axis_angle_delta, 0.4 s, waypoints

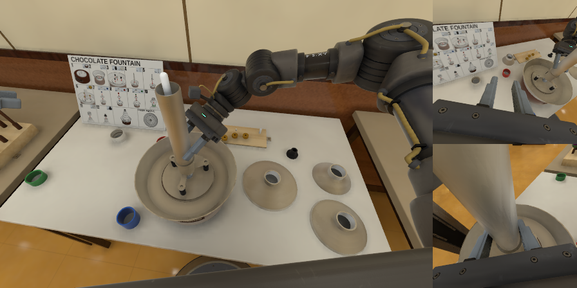R 424 57 250, -47 71 -53, 83 55 0, 46. L 490 409 389, 54 -61 -57, -75 -66 0, 28. Base. Camera 126 -7 640, 62 -6 -78, -9 -100 0

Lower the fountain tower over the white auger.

right position: -0.1 0.0 -1.0; rotation: 0.91 0.40 0.10 0.1; gripper: 3.7
left position: 0.0 0.0 0.0
